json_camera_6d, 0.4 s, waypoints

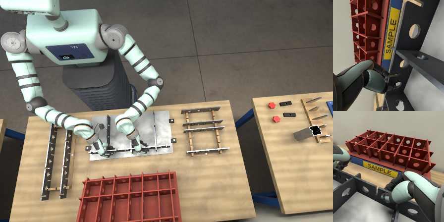R -291 214 1001, 57 25 78, 9 93 -37, 2, tips 13 33 105, 17 47 106, 3 47 106. L -108 198 1006, 58 26 77, -8 -93 37, 2, tips 13 -32 105, 17 -47 106, 4 -47 106. Base. Camera 1069, 0 -36 -93
{"right": {"position": [-0.291, 0.214, 1.001], "rotation": [0.816, -0.278, -0.507, 0.088, 0.926, -0.366], "gripper": 0.002, "thumb": [0.013, 0.033, 0.105], "index": [0.017, 0.047, 0.106], "middle": [0.003, 0.047, 0.106]}, "left": {"position": [-0.108, 0.198, 1.006], "rotation": [-0.812, 0.280, 0.513, -0.085, -0.925, 0.370], "gripper": 0.002, "thumb": [0.013, -0.032, 0.105], "index": [0.017, -0.047, 0.106], "middle": [0.004, -0.047, 0.106]}, "base": [0.000, 0.000, 0.000]}

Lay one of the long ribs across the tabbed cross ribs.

{"right": {"position": [-0.294, 0.205, 0.973], "rotation": [0.823, -0.288, -0.490, 0.097, 0.921, -0.378], "gripper": 0.010, "thumb": [0.013, 0.027, 0.105], "index": [0.017, 0.052, 0.106], "middle": [0.003, 0.052, 0.105]}, "left": {"position": [-0.108, 0.199, 1.007], "rotation": [-0.812, 0.279, 0.513, -0.085, -0.926, 0.369], "gripper": 0.011, "thumb": [0.013, -0.026, 0.105], "index": [0.017, -0.052, 0.105], "middle": [0.004, -0.052, 0.106]}, "base": [0.000, 0.000, 0.001]}
